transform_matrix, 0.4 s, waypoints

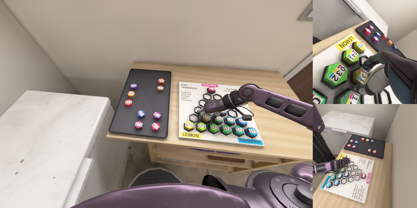R 376 -271 884, 0 0 -100, 19 98 0, 40, tips 12 12 105, 20 65 106, 5 65 105, -8 34 50, -18 33 45. Base. Camera 122 -9 1386, 57 -4 -82, -8 -100 0
matrix: -0.982 0.189 -0.001 0.376 0.189 0.982 0.001 -0.271 0.001 0.000 -1.000 0.884; gripper: 0.040; thumb: 0.012 0.012 0.105; index: 0.020 0.065 0.106; middle: 0.005 0.065 0.105; ring: -0.008 0.034 0.050; little: -0.018 0.033 0.045
base: 0.000 0.000 0.000

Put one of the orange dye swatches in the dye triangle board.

matrix: -0.977 0.214 0.000 0.390 0.214 0.977 0.002 -0.244 0.000 0.002 -1.000 0.923; gripper: 0.041; index: 0.020 0.066 0.106; ring: -0.008 0.034 0.053; little: -0.017 0.033 0.049
